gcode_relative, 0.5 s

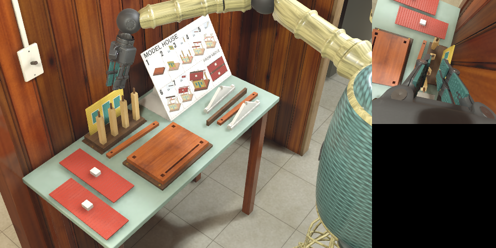R 956 -124 252, 13 34 -93, 96 -29 3, 24. Camera 169 1061 1302, 30 -68 -67, -92 -40 0

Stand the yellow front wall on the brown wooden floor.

G91 G1 X54.3 Y-23.2 Z-49.5 A0.2 B0.0 C1.2 S23.7
